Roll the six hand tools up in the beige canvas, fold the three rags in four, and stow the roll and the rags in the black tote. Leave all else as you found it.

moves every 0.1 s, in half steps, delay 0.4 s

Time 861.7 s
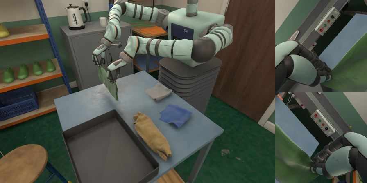C537 R439602451488599493420486442000t513532605i518542605m501541606e467541540 L466602408488599493588514546000t513468605i518460605m507458606e557553385

hold
hold
hold
hold
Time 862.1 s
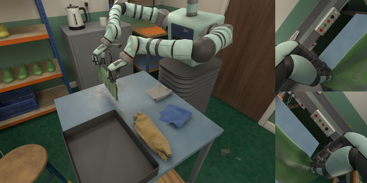C537 R439602451488599493420486442000t513532605i518542605m501541606e467541540 L466602408488599493588514546000t513468605i518460605m507458606e557553385

hold
R500504500498500503500e500502493 L500504500498500503500
R498512499497500505500 L500512500496500507500
R499514497496500507500 L498514499495500509500
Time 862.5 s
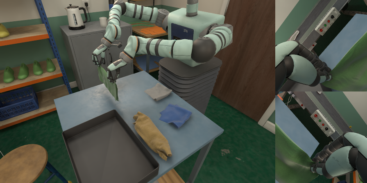C537 R439602451488599493420486442000t513532605i518542605m501541606e467541540 L466602408488599493588514546000t513468605i518460605m507458606e557553385

R499514497495500509500 L497514498495500509500
R500516500495500509500 L498516499495500509500
R500516500495500509500 L500516500495500509500
R502516501495500509500 L503516502496500507500
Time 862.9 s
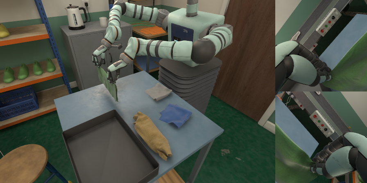C537 R438604451486599492420484442000t513532605i518542605m501541606e466542540 L465604407486599491587517546000t513468605i518460605m507458606e557555385

R505514503495500509500 L505516503496500507500
R507514504496500507500 L507514504495500509500
R509512505496500507500 L509512505495500509500
R510512506496500507500 L511512505496500507500
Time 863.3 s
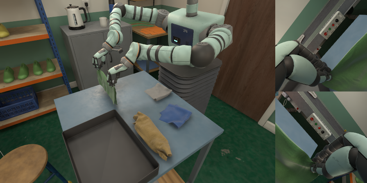C537 R438608450480597488421477443000t513532605i518542605m501541606e466545540 L464608407480597487586524545000t513469605i518460605m507458606e557559384

R512512507496500507500 L515512507497500505500
R514512508496500507500 L515512509496500507500
R515512509496500507500 L515512509496500507500e503510499
R515510509497500505500 L515512509496500507500
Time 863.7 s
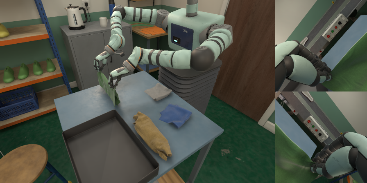C537 R438611451475595484423470444000t513531605i518542605m501541606e465549541 L465611407474595484584530544000t513469605i518461605m507458606e558562384

R517510511497500505500 L515510509496500507500
R515512509496500507500 L515510509497500505500
R515512509496500507500 L514510508497500505500
R516510508497500505500e499512497 L514512508496500507500
